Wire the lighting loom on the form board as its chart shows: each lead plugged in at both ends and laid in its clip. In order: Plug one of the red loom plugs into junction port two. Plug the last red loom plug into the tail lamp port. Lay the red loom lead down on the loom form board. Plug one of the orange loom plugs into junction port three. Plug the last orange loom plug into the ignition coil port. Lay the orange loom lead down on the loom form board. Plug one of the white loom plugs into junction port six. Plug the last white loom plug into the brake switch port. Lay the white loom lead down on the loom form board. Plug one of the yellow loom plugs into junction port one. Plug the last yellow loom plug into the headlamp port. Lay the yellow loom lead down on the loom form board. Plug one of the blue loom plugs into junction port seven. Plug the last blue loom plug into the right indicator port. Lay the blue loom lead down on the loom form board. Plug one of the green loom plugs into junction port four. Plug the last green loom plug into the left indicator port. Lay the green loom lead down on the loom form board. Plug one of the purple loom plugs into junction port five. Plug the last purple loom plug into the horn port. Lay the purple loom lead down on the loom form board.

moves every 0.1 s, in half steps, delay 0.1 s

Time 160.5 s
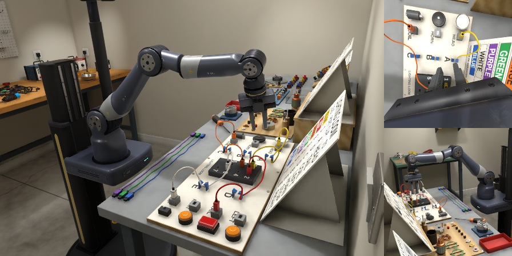C522 R547590476518595526598485487027e458526498

R426492587525510496500
R425492585526512497500
R429492584526512497500
R429494584526510497500
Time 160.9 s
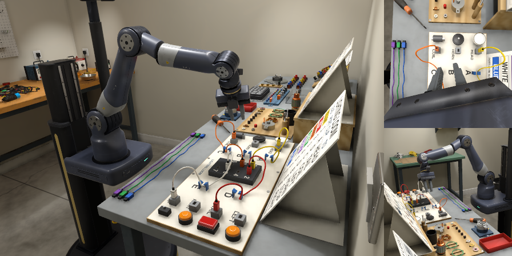C522 R532588495524588541596486476027e442513505

R426502584526510497500
R429512581526512497500
R431528577526512497500
R433544573528512496500
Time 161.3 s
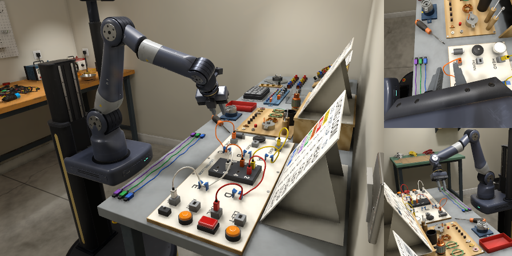C522 R518589511529579553593489466027e431508510

R438558564528512496500
R447568555526510497500
R452574548524510499500
R459572542522510498500
